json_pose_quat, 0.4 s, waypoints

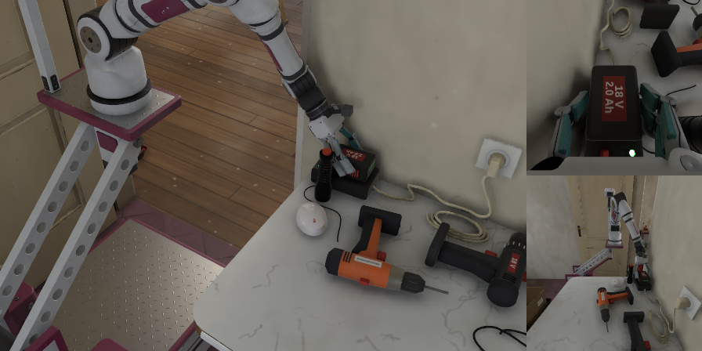R 445 -599 82, 4 -65 -76, -100 -7 0, 80. Camera -591 -995 960, 64 41 -65, 54 -84 0
{"arm": {"position": [0.445, -0.599, 0.082], "rotation": [0.240, 0.685, -0.639, 0.255], "gripper": 0.080}}

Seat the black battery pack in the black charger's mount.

{"arm": {"position": [0.438, -0.612, 0.147]}}
